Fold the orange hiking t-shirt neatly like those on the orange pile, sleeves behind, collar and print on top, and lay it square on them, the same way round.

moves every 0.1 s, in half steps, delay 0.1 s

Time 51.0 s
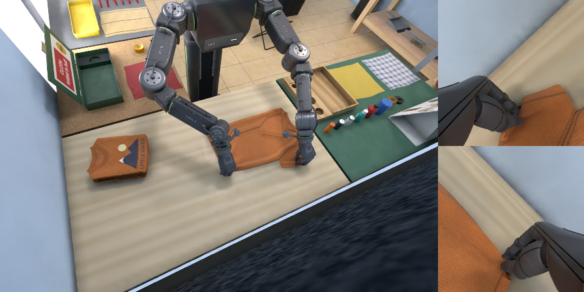C561 R528701329500600500541500409000t512532605i518543606m503540606r489539602l477539592e454642389 L606701342500600500459500591000t513469605i518458606m506458606r489462602l476460592e596642438

Rt505534481
hold
R501506501
hold
hold
R500504500
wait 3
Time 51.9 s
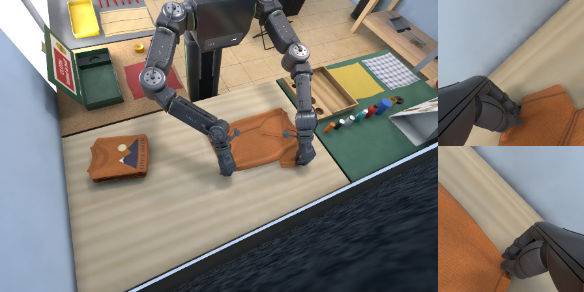C561 R528701329500600500541500409000t513533605i518542606m503540606r489539602l477539592e454643389 L606701342500600500459500591000t513469605i518458606m507458606r489462602l476460592e595642438

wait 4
R499504501 L497500503499500499500
R499502501497500500500 L496496504497500497500
R497500503494500497500 L496490504494500497500
R497496506491500497500 L497482509493500496500
R496492507490500496500 L496476513491502495500
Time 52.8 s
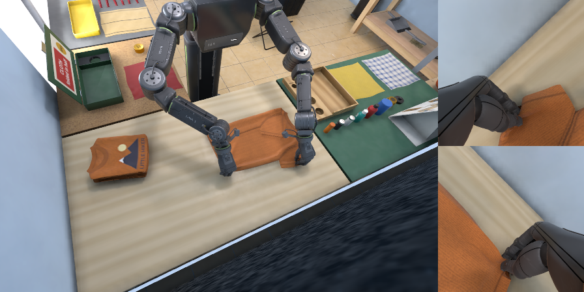C561 R528701329501600499541499409000t513533605i518542606m503540606r489539602l477539592e453643389 L606701342501600498459502591000t513469605i518458606m507458606r489462602l476460592e597641439

R496490507490500496500 L495472517490502496500
R497488509489500495500 L492470520490500496500
R497488509489500495500 L491466521487500496500
R496486510487502493500 L489462526487500496500
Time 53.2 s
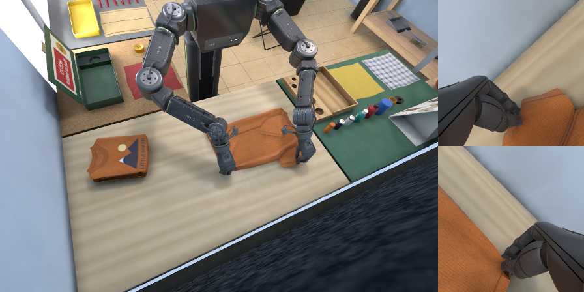C561 R527700330503600493541492409000t513533605i518542605m503540606r489539602l477539592e450643389 L605697344504600493459508591000t513469605i518457606m507458606r489462602l476460592e605639442

R496486513486500495500 L487460529486500495500
R495484514486500495500 L485458533486500495500
R493484516484500493500 L484456537484500493500e537478527
R493484516484500493500 L483458541486500495500
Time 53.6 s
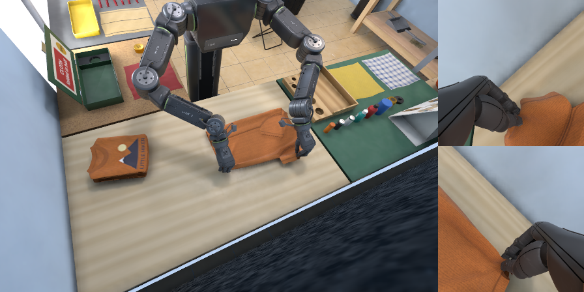C561 R527698331506599485541484410000t513533605i518542605m503540606r489539602l477539592e446644390 L603690348507599485460517590000t513469605i518457606m507458606r489462602l476460592e612636448

R492486517484500493500 L483462544486500495500
R493488516484500493500 L481468546487500493500
R493490516486500492500 L480472547486500495500
R495494517487500493500 L480478547487500493500
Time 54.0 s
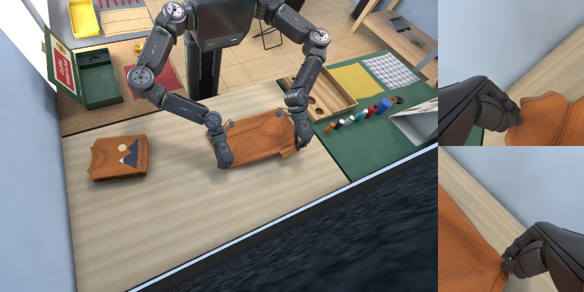C561 R526695333510597476540474412000t513533605i518542605m503540606r489539602l477539592e442645392 L600683354511597476460526588000t513469605i518457606m507458606r489462602l476460592e619633453

R493494519487500493500 L480482547487500493500
R492494517487500493500 L479484546487500493500
R493494516487500493500 L480486544489500495500
R495494514489500495500 L483490541490500496500
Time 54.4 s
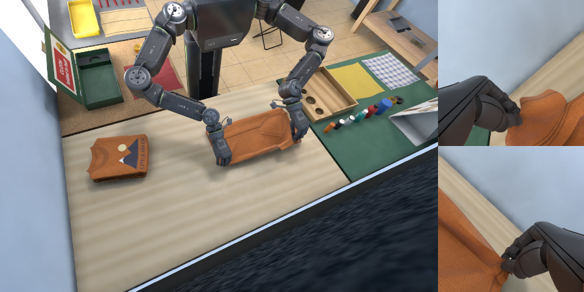C561 R525694336514594469538466414000t512533605i518542605m503540606r489539602l477539592e439647394 L597680362515594469461535586000t513469605i518457606m507458606r489462602l476460592e623634459

R496496513490500496500 L485492536491502497500e513500518
R497498509 L491496524494500497500
hold
hold
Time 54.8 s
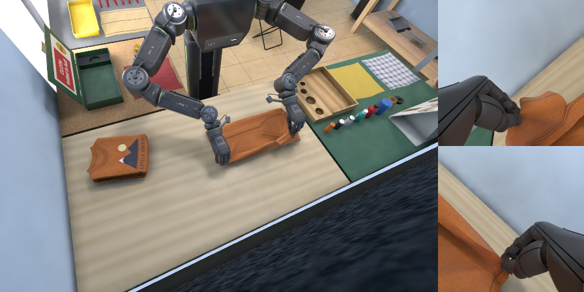C561 R524694337517592463537460416000t512533604i518542605m503541606r489539602l477539592e436648395 L594679367516592463463540584000t513469605i518457606m507458606r489462602l476460592e625634462

hold
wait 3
L500500500
hold
hold
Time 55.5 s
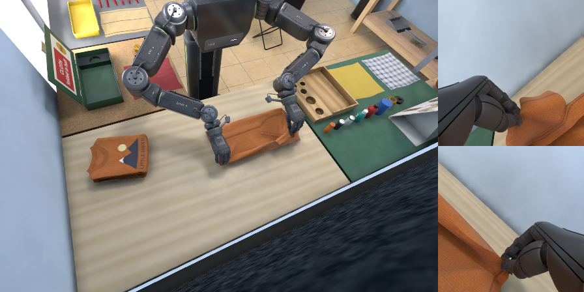C561 R524694337517592463537460416000t512533604i518542605m503541606r489539602l477539592e436648395 L594679368517591463462540583000t513469605i518457606m507458606r489462602l476460592e625634462

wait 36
R497496506497500500500 L496496510497502500500
R496494507494500497500 L492496520493502499500
R496494510491500497500 L489498529491502497500
R496496510491500497500e494500503 L487504534491500497500
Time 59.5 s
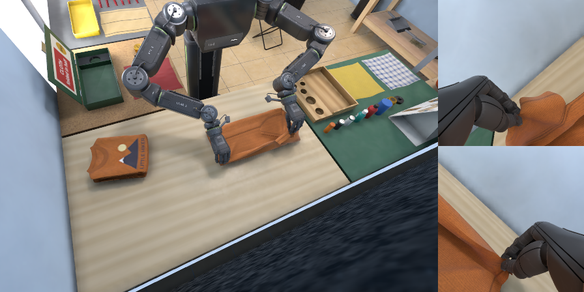C561 R524694338517591462537459417000t512533604i518542605m503541606r489539602l477539592e436648396 L594678369517591462463542583000t513469605i518457606m507458606r489462602l476460592e626634463

R496498510491500497500 L484510537491500497500
R496500510490500496500 L483514539491500497500
R495502511491500495500 L483518541490500496500
R495502511490500496500 L481522543490500496500
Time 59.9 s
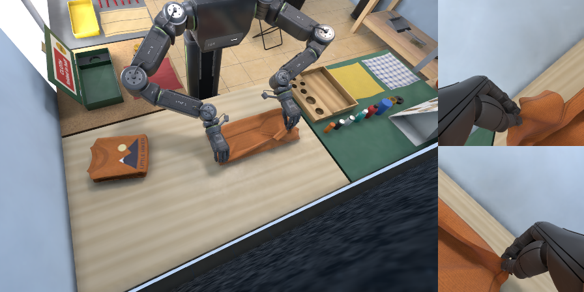C561 R523693339519589458536454419000t512533604i518542606m503541606r489539602l477539592e434649396 L591680374518589457464546581000t513469605i518457606m507458606r489462602l476460592e627637466

R496504513490500496500 L481526543490500496500e502520510
R495506511490500496500 L483530541490500496500
R496508510491500495500 L484530540491500495500
R496508510493500496500 L485532536493500496500
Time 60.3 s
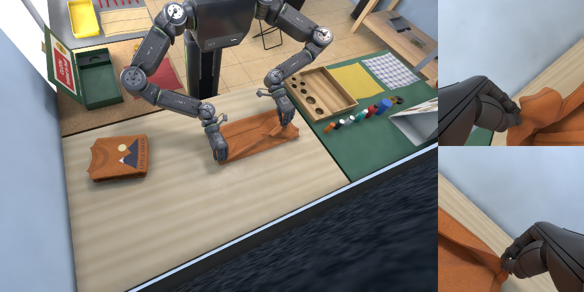C561 R522694341521586453535448422000t512534604i518543606m503541606r489539602l477539592e433651398 L588684381521585452465552578000t513469605i518457606m507458606r489462602l476460592e628640468

R497508509493500496500 L487530531493500496500
R497508509493500496500 L488530527494500497500
R497508506494500497500 L491528521494500497500
R497508506494500497500 L492526517494500497500
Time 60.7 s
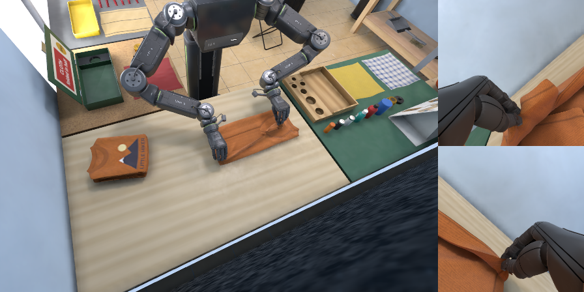C561 R522695342523583449534444424000t512534604i518542605m502541606r489539602l477539592e432653399 L586689386523583449467556576000t513469605i518457606m507458606r489462602l476460592e628645470

R499506504 L495522514
R499504504496500499500 L496520513496500499500e496522507
Le496520507
hold
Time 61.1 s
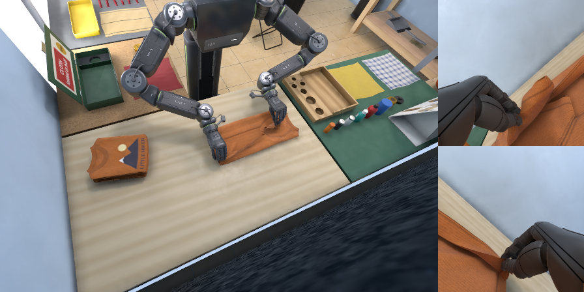C561 R522697342524581447533442426000t512534604i518542605m502541606r489539602l477539592e432654400 L585693388523581447467558574000t513469605i518457606m507457606r489462602l476460592e627649471

hold
hold
hold
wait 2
R500500500t505530483i498483492m502489494r500501500l500501500 L499500501500498500500t504466481i498518491r500499500l500499500e497512503
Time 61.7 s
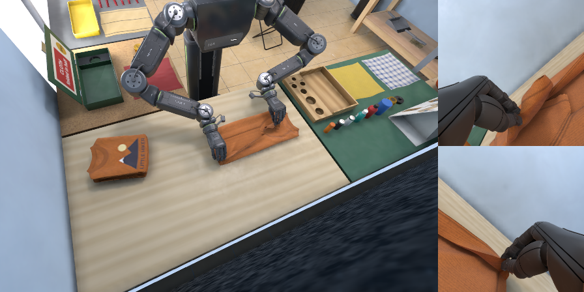C561 R522697342524581446533441426000t512534604i518542605m502541606r489539602l477539592e432655400 L585694389524581446467559574000t513469605i518457606m507457606r489462602l476460592e627650471

Rt502516492i499494497m501500497r499507501l498507501 Lt502481491i499504498m497501497r499493501l498493501e496520507
R500498500504500501500t501495499i500511500m501512499r499516502l498519501 L499500501506498503500t500503498i500490500m497488499r499483502l499481501
R500498500510500504500t500483500i500517500m501516499r500521500l500520501 L500502500511500505500t500515500i500484501m498483500r500479500l500478500
R500496500516500507500t500480501i499517500m501515500r500515499l501514499 L500500500516500507500t500519500i500483499m499485500r500485499l502485499
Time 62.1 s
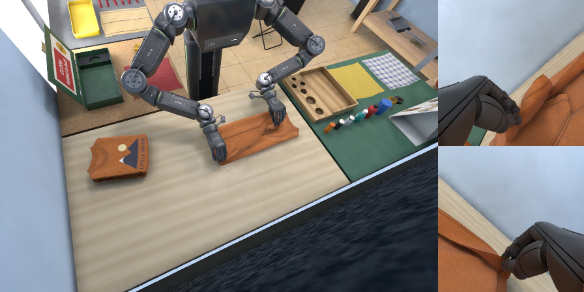C561 R522697342524581447533441426000t512534604i518544606m503543606r489543603l475543592e432655400 L585694389524581446467559574000t513467605i518455606m505456605r489458603l475456592e627652472

R500498500519500509500t500486501i500512500m500512500r501508499 L501500501520500508500t500514501m499490500r501492499
R500496503523500511500t500495500i500504499m500506500r501504499l501504499 L500500503523500511500t500505500i500496499m499496500r501496499l501497500
R499498504526500511500 L499502504526500511500m500499500
R499498504529500513500 L497502506527500512500t500499500l500499500
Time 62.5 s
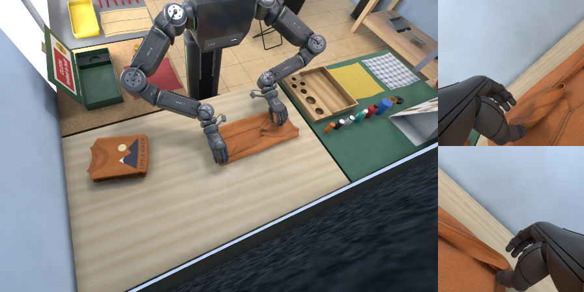C561 R521697342520587455536451420033t513517604i518562605m504561605r489561603l476561592e433652398 L585695389520588456464548580033t513484604i518438605m503438605r489439602l477437592e627651472

R499500504530500515500e515466481 L496502507531500513500
R499500507534500516500 L495506511534500516500
R497500509536500517500 L495506514534500516500
R496502513536500515500 L492504517534500516500e503474489
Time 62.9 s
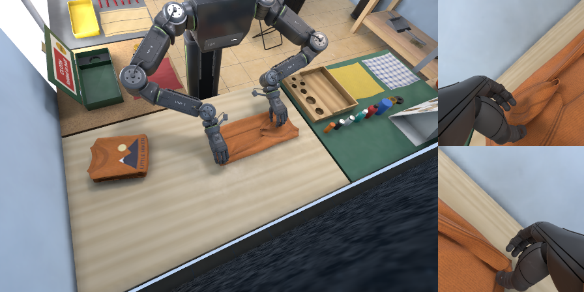C561 R521698343514594469539466414033t513517604i518562605m504562605r490562602l476563592e434647396 L584696390514594470461533586032t513483604i518438605m503438605r490438602l477436592e627648471

R493502516533500515500 L491502521534500516500e502466486
R492502520531500513500 L488502524533500515500e502458483
R491500521529500513500 L487502529529500513500e502458486
R491498524524500512500 L487500531524500509500e503462489
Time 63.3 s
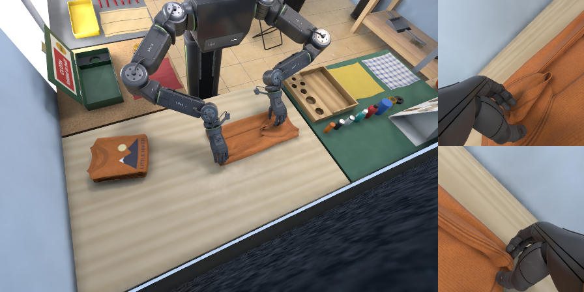C561 R520699346504600491541490409033t513517604i518562605m504562605r490562602l476563592e437643394 L582697394504600492459509591032t513483604i518438605m503438605r490438602l477436592e628643469

R489498526521500509500 L487498531520500508500e503466491
R489498526516500507500 L487496531516500507500e503476497
R489496526513500507500 L487496531513500507500e503478500
R489492526 L488492530e503476500
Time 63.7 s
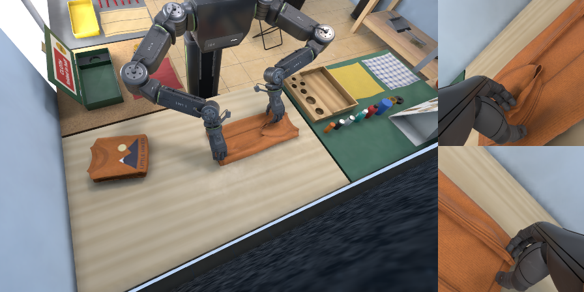C561 R518698350498600504541505409033t513517604i518562605m504562605r490562602l476563592e437641393 L580697399498600504459495591032t513483604i518438605m504438605r490438602l477436592e628637467

R489484523 L489488526e503476500
R491470519500500500500 L493474519500500500500e503462497
R493454516497500497500 L497460509497500497500e500452494
R496440513493500496500e493484502 L501446496494500497500e498434493
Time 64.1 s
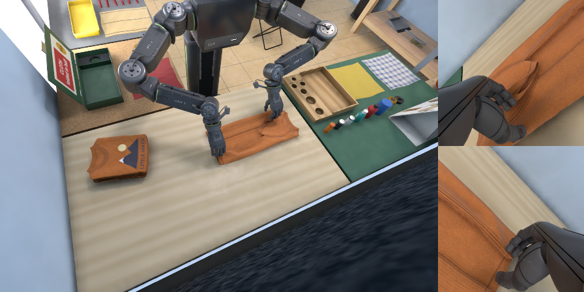C561 R516696354496600507541508409033t513517604i518562605m504562605r490562602l476563592e436639393 L578695404496600507459492591032t513483604i518438605m504438605r490438602l477436592e629633467

R496430510490500496500e483478503 L505436486493500496500e496422490
R497430509490500496500e486478503 L511434480490500496500e491420495
R497436506490500496500 L512436478490500496500e493430499
R499456504 L508456486493500496500e493452499
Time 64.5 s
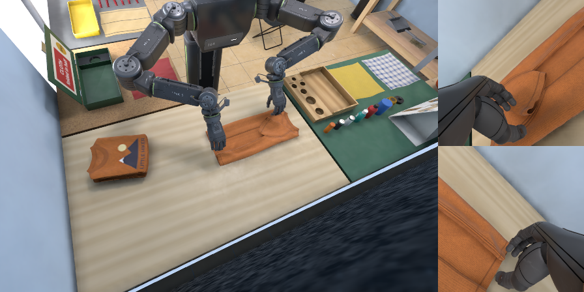C561 R516686355499600503541503409033t513517604i518562605m504562605r490562602l476563592e433636394 L579686402498600503459496591032t513483604i518438605m504438605r490438602l477436592e628621466

hold
hold
R501496501
hold
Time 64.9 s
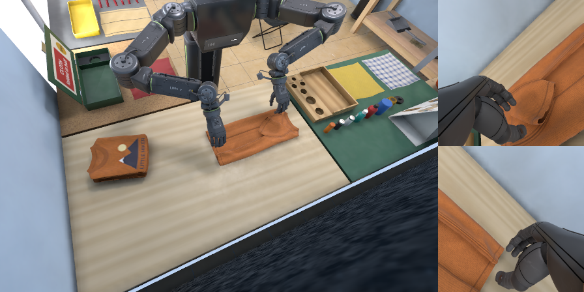C561 R515680355500600500541500409033t513517604i518562605m504562605r490562602l476563592e432634394 L580681400500600500459500591032t513483604i518438605m504438605r490438602l477436592e628614466

hold
R512500511500492500500t500498501i500502501m500502500r500502500l500503500 L504500498500508500500t500502500i500498500m500498500r500498500l500498500
R526502519500484500500 L508502494500516500500
R539504529500476500500t500499500 L514504491500522500500
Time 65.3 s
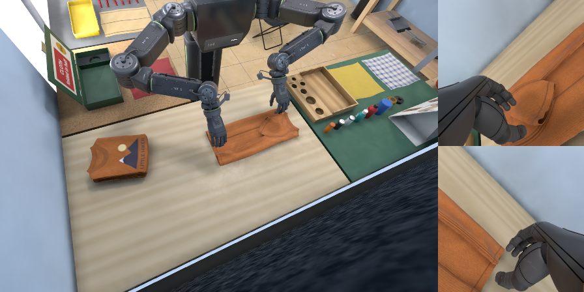C561 R516680356500600500543500410035t512515605i518563605m504563605r490563602l476565592e432634394 L580681399500600500461500592034t513484604i518437605m503437605r490437602l477435592e628614467

R546506536500474500500 L515506490500526500500
R551506540499470499500 L518506490499530501500
R556506542499468499500 L518506487499534501500
R561508544500464500500 L522508485499536501500
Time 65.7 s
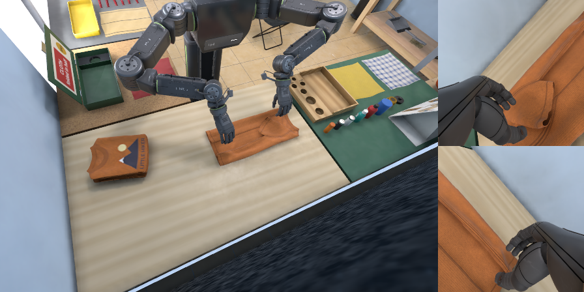C561 R524682362500600500556500417036t512515604i518564606m504564605r490564602l476566592e435635393 L583682397500600500476500597036t513485604i518436605m503436605r490436602l477435592e630615470

R566508549500462500500e542504485 L521508484499538499500e509498517
R569510552500458500500e545502485 L524510484500540500500
R572508555500456500500 L525508482500542500500
R575510558500454500500 L525510482500544500500
